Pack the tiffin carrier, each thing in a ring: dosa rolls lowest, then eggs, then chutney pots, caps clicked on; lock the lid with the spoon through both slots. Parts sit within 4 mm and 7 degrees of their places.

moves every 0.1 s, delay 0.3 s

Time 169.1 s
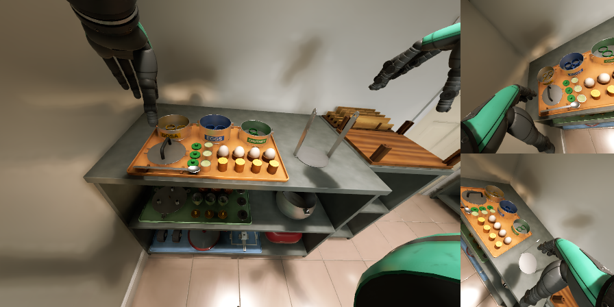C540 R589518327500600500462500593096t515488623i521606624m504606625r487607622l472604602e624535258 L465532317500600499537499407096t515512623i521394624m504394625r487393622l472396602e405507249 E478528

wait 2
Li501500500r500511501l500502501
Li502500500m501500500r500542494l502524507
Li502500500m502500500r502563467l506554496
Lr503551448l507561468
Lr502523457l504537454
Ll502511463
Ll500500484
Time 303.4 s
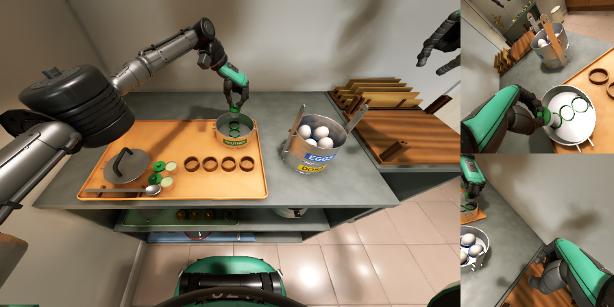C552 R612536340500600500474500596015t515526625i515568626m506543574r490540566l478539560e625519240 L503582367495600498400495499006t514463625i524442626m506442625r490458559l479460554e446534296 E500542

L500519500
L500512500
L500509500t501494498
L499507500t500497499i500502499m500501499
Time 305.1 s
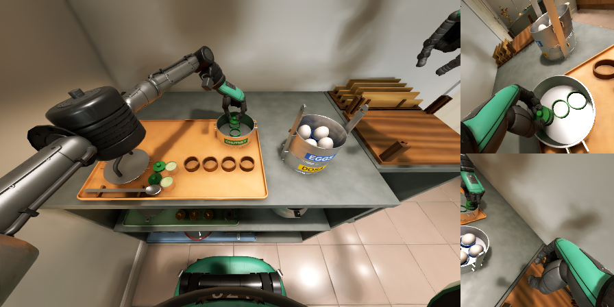C552 R612536340500600500474500596015t515526625i515568626m506543574r490540566l478539560e625519240 L503595368498600494400497491016t514468625i523436625m506437625r490458559l479460554e447541296 E500542

L464495473501489500500r500500502l500500502e428500484
L458499468500487500500
L457499465500487500500r500500502l500500502
L457499465500487500500r500500502
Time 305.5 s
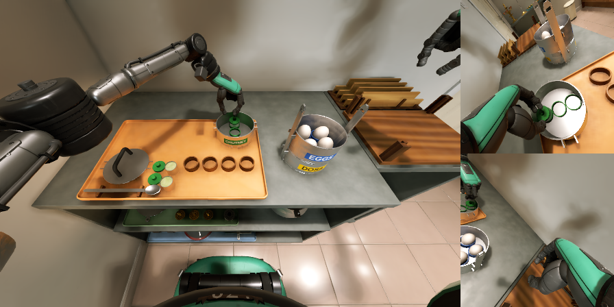C552 R612536340500600500474500596015t515526625i515568626m506543574r490540566l478539560e625519240 L497587364498600495401497485022t515472625i523435625m506434625r490458561l478460556e430538295 E500542

L457500465500486500500
L457500466500486500500l501501501e452494460
L457500466500487501500r500501501e457492458
L457499466501487501500e461492454
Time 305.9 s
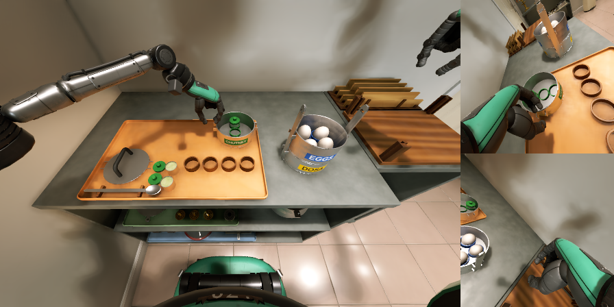C552 R612536340500600500474500596015t515526625i515568626m506543574r490540566l478539560e625519240 L480586351498600496406497467022t515472625i523435625m506434625r490458564l478460558e403538283 E500542

L457500466501486501500r500501501l500501501
L457499467500486501500
L458500467500487501500
L463501472500489501500
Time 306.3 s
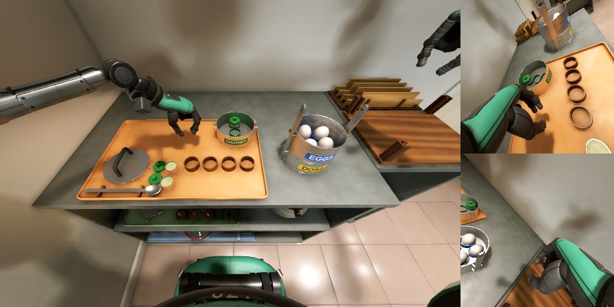C552 R612536340500600500474500596015t515526625i515568626m506543574r490540566l478539560e625519240 L462587337498600497414497449022t515472625i523435625m506434625r490459565l479461559e385535266 E500542

L471504478500490500500
L481511485500493500500
L488519491
L494518496
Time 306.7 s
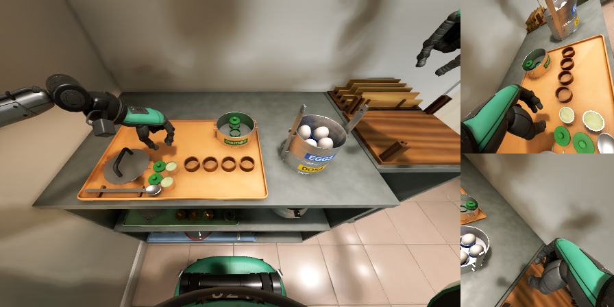C552 R612536340500600500474500596015t515526625i515568626m506543574r490540566l478539560e625519240 L446587324498600498425497434022t515472625i523435625m506434625r490460566l478461560e374533245 E500542

hold
L500502500
hold
hold
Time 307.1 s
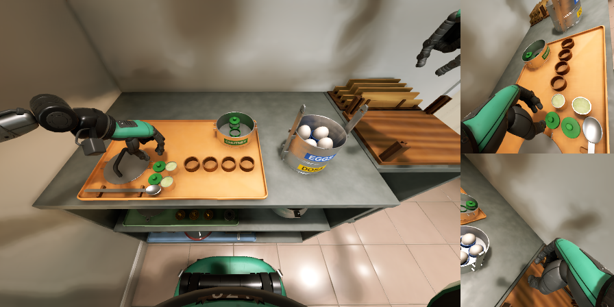C552 R612536340500600500474500596015t515526625i515568626m506543574r490540566l478539560e625519240 L440593319498600498430497429022t515472625i523435625m506434625r490460566l478461560e372533238 E500542

L499506499
L499517497t500499500m500501500
L499525497t500494500i500504500m500505500
L499525498
L500517499t500494500i500504500m500505500
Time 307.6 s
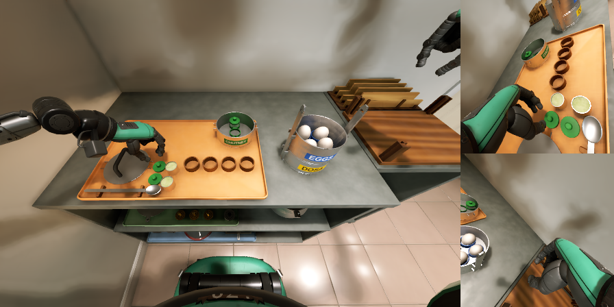C552 R612536340500600500474500596015t515526625i515568626m506543574r490540566l478539560e625519240 L440593319498600498430497429022t515472625i523435625m506434625r490460566l478461560e372533238 E500542

L500508499t500495500i500505500m500505500
Lt500495500m500505500
Li500505500m500505500
Lt500500499i500500499
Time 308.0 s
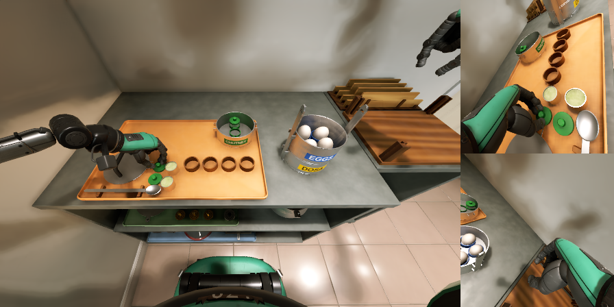C552 R612536340500600500474500596015t515526625i515568626m506543574r490540566l478539560e625519240 L439603318498600498430497429012t515466625i523438625m506439625r490460566l478461560e373535238 E500542

L500500500t501494498i499502499m500502499l501499499
Lt501493498r500500498l501499498
Lm500500499r500500497l501500497
Lm500501499l500500497
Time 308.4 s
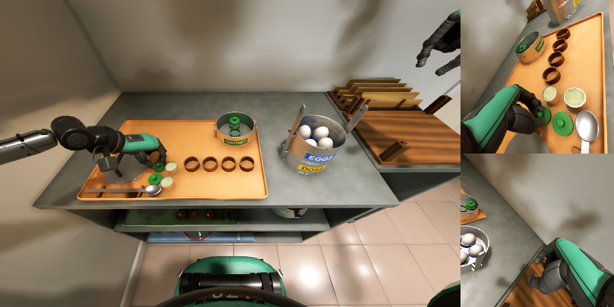C552 R612536340500600500474500596015t515526625i515568626m506543574r490540566l478539560e625519240 L439604318498600498430497429007t514465625i524441626m506444626r490460566l478461560e373535238 E500542

L500494500i500503499r500500497
L501486500
L505477497
L512472493
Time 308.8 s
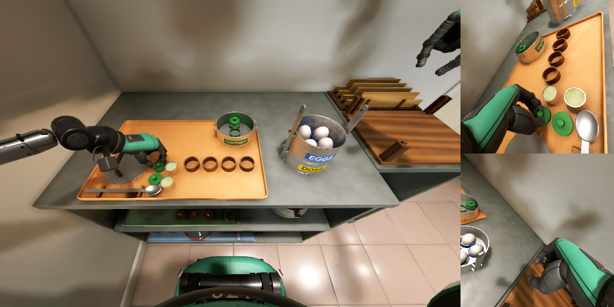C552 R612536340500600500474500596015t515526625i515568626m506543574r490540566l478539560e625519240 L439604318498600498430497429007t515463625i523440626m506443626r490460563l479461557e373535238 E500542

L516474491
L515480492
L510488495
hold
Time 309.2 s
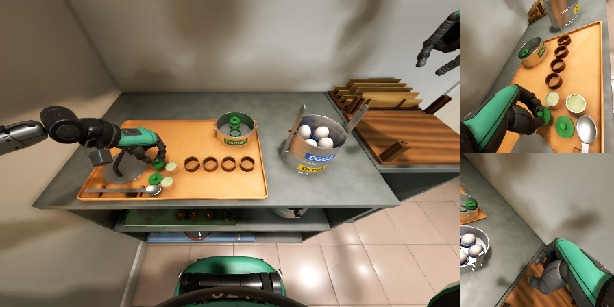C552 R612536340500600500474500596015t515526625i515568626m506543574r490540566l478539560e625519240 L441597317498600498430497429006t515463625i524440625m506443625r490460561l479461556e372534237 E500542

hold
L501500500498500500500
L507503504492500501500
L513506508486500502500e510502536
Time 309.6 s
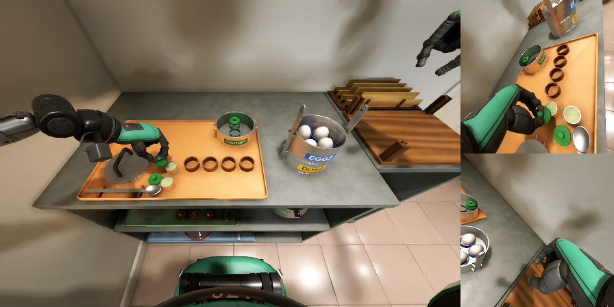C552 R612536340500600500474500596015t515526625i515568626m506543574r490540566l478539560e625519240 L446590315498600498430497429006t515463625i524440625m506443625r490460561l479461556e372533238 E500542

L516509510482500503500
L514509509483500503500
L510509503489500501500
L504508497
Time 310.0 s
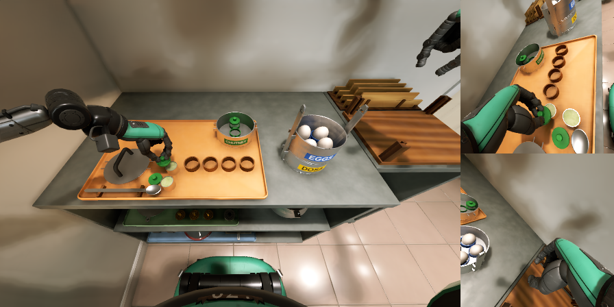C552 R612535340500600500474500596015t515526625i515568626m506543574r490540566l478539560e625519240 L449591316497599488430489430006t515463625i524440625m506443625r490460561l479461556e374534245 E500542

L499506492
L498503491503500500500
L498502492510500499500
L499502494516500498500
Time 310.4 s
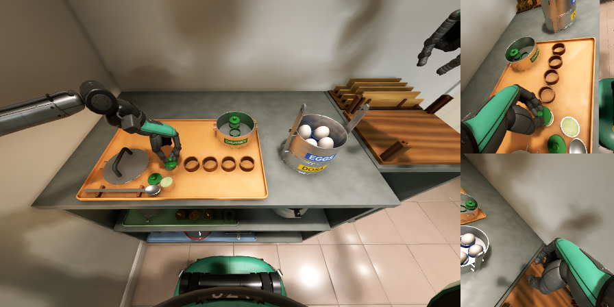C552 R612535340500600500474500596015t515526625i515568626m506543574r490540566l478539560e625518240 L452595317494596471430476433006t515463625i524440625m506443625r490460561l479461556e378535255 E500542

L499502494517500497500
L499503494515500497500
L499506496509500498500
L500509499
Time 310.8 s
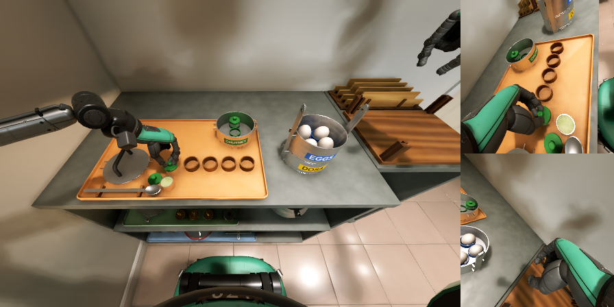C552 R612535340500600500474500596015t515526625i515568626m506543574r490540566l478539560e625518240 L452596314495598483430485430006t515463625i524440625m506443625r490460561l479461556e376535248 E500542

L500512500
L500515500
hold
L499515499
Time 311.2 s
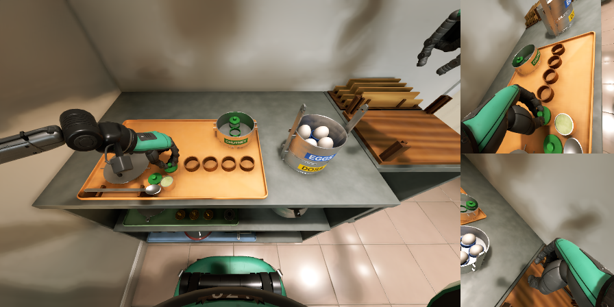C552 R612535340500600500474500596015t515526625i515568626m506543574r490540566l478539560e625519241 L452597314498600498430497429006t515463625i524441625m506443625r490460561l479461556e373535242 E500542

hold
hold
L502495502t501493498m500502499r500499499l500499499
L506477505499501500500i500503500
L520469517500505500500i499504499r500499498l500499498
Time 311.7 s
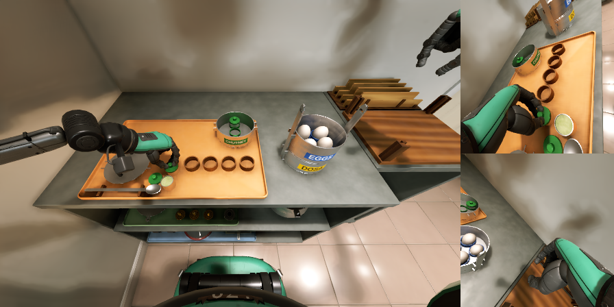C552 R612536340500600500474500596015t515526625i515568626m506543574r490540566l478539560e625519241 L452598314498600498430498429006t514464625i524441625m506444625r490460561l479461556e373535243 E500542

L533474526500508500500
L541481533500510500500e524499553
L543483535500511500500e529497552
L543482536501511500500e533496549
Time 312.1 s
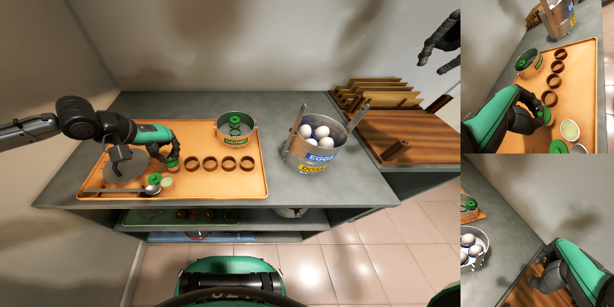C552 R612535340500600500474500596015t515526625i515568626m506543574r490540566l478539560e625518240 L455591316498600497428496431006t514463624i524441626m506443625r490459560l478460555e375534246 E500542

L543483535500510500500
L542483534500510500500
L543483535501510500500
L543483535501510500500
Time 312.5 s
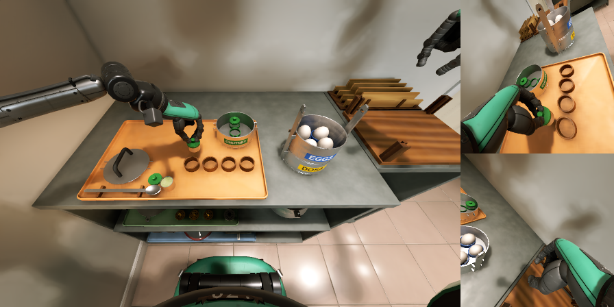C552 R612536340500600500474500596015t515526625i515568626m506543574r490540566l478539560e625519240 L472584330497600497418496442006t514463624i524441625m506443625r490459559l478459554e386534268 E500542

L542485534501510500500
L537489530501510500500
L531496525501508500500e541497519
L520509517501505500500e528501511
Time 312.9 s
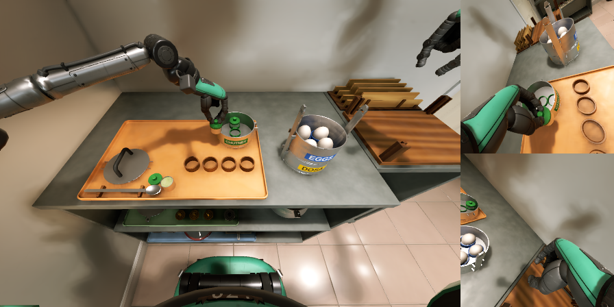C552 R612536340500600500474500596015t515526625i515568626m506543574r490540566l478539560e625519240 L487578343497600497412496453006t514463624i524441625m506443625r490459559l478459554e404534284 E500542

L510519510
L503517504
hold
hold
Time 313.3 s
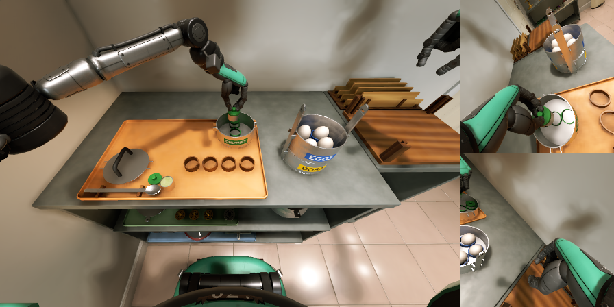C552 R612536340500600500474500596015t515526625i515568626m506543574r490540566l478539560e625519240 L502576355496600498406495466006t514463624i524441625m506443625r490459559l478459554e421533292 E500542

hold
L500510501498500499500
L500520503497500498500
L500528503496500498500
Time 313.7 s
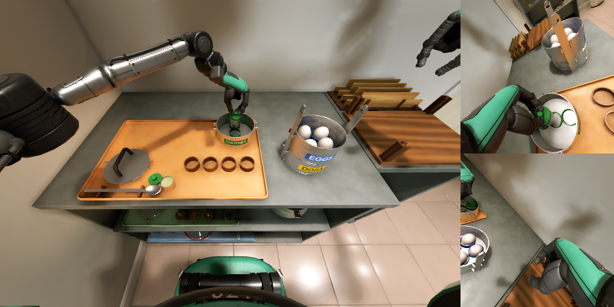C552 R612536340500600500474500596015t515526625i515568626m506543574r490540566l478539560e625519240 L504580356496600498406496466006t514463624i524441625m506443625r490459559l478459554e422535293 E500542

L500528503
L500523501499500499500
L500515500t501496499i500503499m500502499
L499510500500500500500t500499500i500501500m500501500
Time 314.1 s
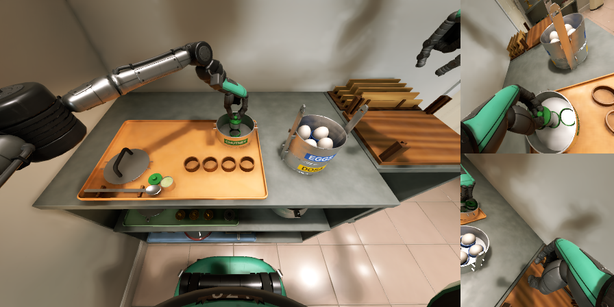C552 R612536340500600500474500596015t515526625i515568626m506543574r490540566l478539560e625519240 L504587357498600495406496466006t514463624i524441625m506443625r490459559l478459554e424539293 E500542

L500509500t500501500i500499500m500499500
L500506500t500501500i500498500m500498500
Lt500502500i500498500m500498500
Lt500502499i500497500m500496500
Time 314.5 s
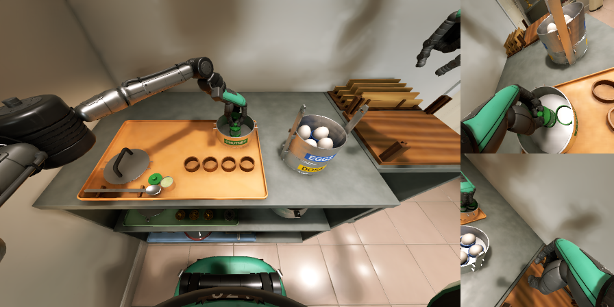C552 R612536340500600500474500596015t515526625i515568626m506543574r490540566l478539560e625519240 L504595357499600494406497466007t514463625i524441626m506443625r490459559l478459554e425543293 E500542

Lt500503499i500496500m500496500
Lt500502500i500495501m500496501
Li500495501m500497501
L499499500m500497501
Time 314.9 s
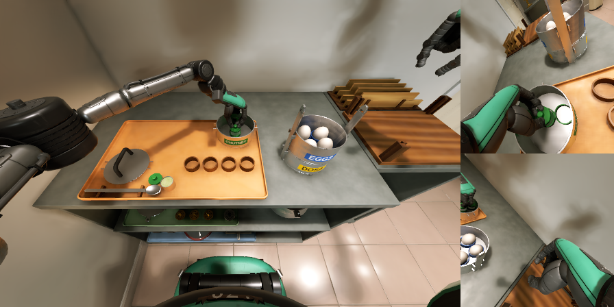C552 R612536340500600500474500596015t515526625i515568626m506543574r490540566l478539560e625519240 L504596358499600494406497466010t514465624i524440625m506442625r490459559l478459554e425543293 E500542

L499488499i500496501m500497501e497491501
L496476497t500504500i500494500m500495501r500500501l500500501
L484475487500497500500t501504500i500498500r500500502l500500502
L470484476500494500500i500501500m500498500l500500503
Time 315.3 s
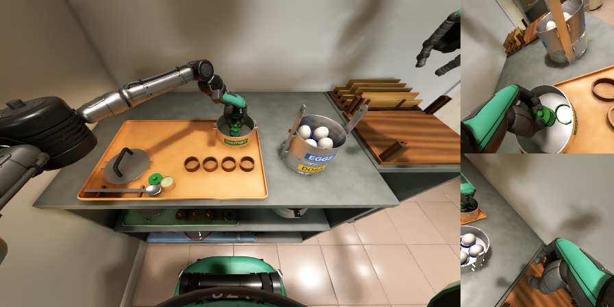C552 R612536340500600500474500596015t515526625i515568626m506543574r490540566l478539560e625519240 L504596358499600494406497466015t514467624i524436625m506439625r490459559l478459554e425543293 E500542

L459494469501492501500i500503500r500500502l500500502
L456499466501491501500r500500502l500500502
L455502465500491501500e449494467
L456502465500491500500r500500502e453494463
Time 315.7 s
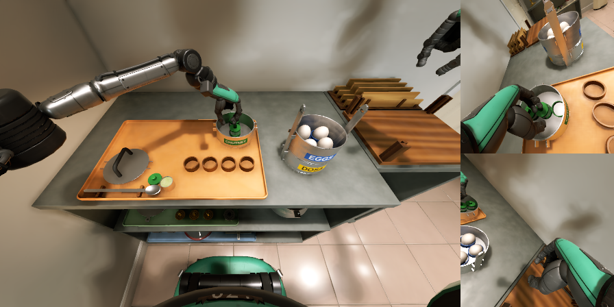C552 R612536340500600500474500596015t515526625i515568626m506543574r490540566l478539560e625519240 L497588353499600494407496462023t515471624i524433626m506434626r490459561l478459555e415539290 E500542

L455502465500491500500r500500502l500500501e456495459
L455502464500491501500e460496455
L454503464500491501500r500500502e464497452
L455502465500492501500r500501502l501501502e468495449
